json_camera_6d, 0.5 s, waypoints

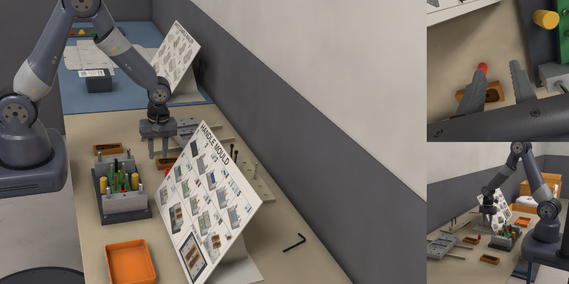R -179 38 1487, -7 86 50, -94 10 -31, 32. Base. Camera 899, 7 -87 -49
{"arm": {"position": [-0.179, 0.038, 1.487], "rotation": [0.323, 0.493, -0.808, -0.944, 0.103, -0.315], "gripper": 0.032}, "base": [0.000, 0.000, 0.000]}

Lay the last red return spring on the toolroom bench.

{"arm": {"position": [-0.236, 0.060, 1.395], "rotation": [0.323, 0.491, -0.809, -0.943, 0.098, -0.317], "gripper": 0.032}, "base": [0.000, 0.000, 0.000]}
